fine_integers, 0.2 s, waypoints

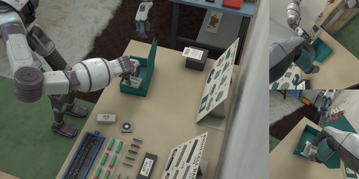R 641 -132 963, 1 0 -100, 6 100 0, 47, tips 20 24 153, 30 89 154, 6 93 154. L 609 188 1011, 28 -14 -95, 3 99 -14, 57, tips 21 -19 154, 29 -96 155, 6 -96 155. Base. Camera 1093 -1195 2352, -23 57 -79, 94 34 -3
64126,-13152,96253,967,31312,1,4696,2035,2377,15301,2960,8889,15405,626,9335,15412,60936,18826,101070,210,28534,-2057,5655,2146,-1939,15356,2947,-9644,15467,554,-9622,15459,0,0,0

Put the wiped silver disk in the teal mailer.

63804,-8645,96153,-127,31327,6,3192,2405,5531,14474,2898,7146,14878,563,8208,15155,60937,18845,101071,208,28529,-2077,5696,2115,-1932,15327,2942,-9628,15464,557,-9652,15441,-9,-5,-2
